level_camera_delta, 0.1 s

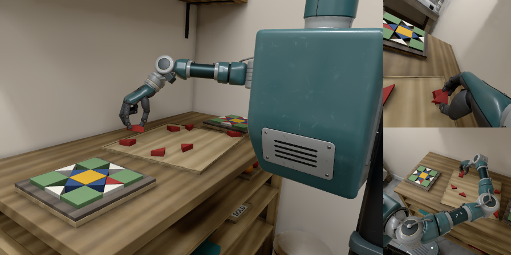R -179 252 951, -3 100 -2, -91 -4 -41, 25, tips 15 26 124, 25 67 126, 6 65 125, -10 41 61, -22 41 55. Base. Camera 330, 1 26 97, 100 -5 0

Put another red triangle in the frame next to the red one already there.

R498489438497509501485t500506499i499495499m500498499r500500500l500500500 B500500500
